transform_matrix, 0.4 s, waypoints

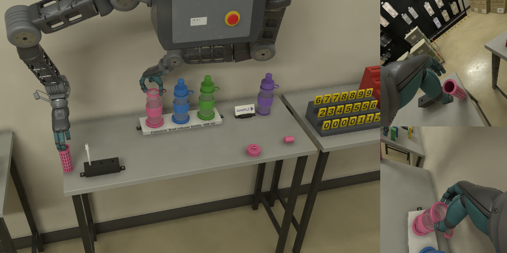R 326 138 199, 2 2 -100, 59 81 3, 59, tips 13 3 124, 24 77 125, 6 78 125, -11 43 55. L 111 531 154, 0 1 -100, 100 2 0, 66, tips 15 -6 124, 24 -87 126, 6 -87 125, -10 -40 66. Base. Camera -1210 346 1213, 76 -19 -62, -23 -97 1
right matrix: -0.806 0.592 0.020 0.326 0.592 0.805 0.018 0.138 -0.005 0.026 -1.000 0.199; gripper: 0.059; thumb: 0.013 0.003 0.124; index: 0.024 0.077 0.125; middle: 0.006 0.078 0.125; ring: -0.011 0.043 0.055
left matrix: -0.020 1.000 -0.003 0.111 1.000 0.020 0.006 0.531 0.006 -0.002 -1.000 0.154; gripper: 0.066; thumb: 0.015 -0.006 0.124; index: 0.024 -0.087 0.126; middle: 0.006 -0.087 0.125; ring: -0.010 -0.040 0.066
base: 0.000 0.000 0.000

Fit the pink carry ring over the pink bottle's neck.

right matrix: -0.805 0.592 0.020 0.326 0.593 0.805 0.017 0.137 -0.006 0.026 -1.000 0.192; gripper: 0.044; thumb: 0.014 0.015 0.124; index: 0.024 0.073 0.125; middle: 0.006 0.073 0.124
left matrix: -0.020 1.000 -0.003 0.111 1.000 0.020 0.006 0.531 0.006 -0.002 -1.000 0.149; gripper: 0.060; thumb: 0.015 -0.011 0.124; index: 0.024 -0.083 0.126; middle: 0.006 -0.082 0.125; ring: -0.010 -0.040 0.065
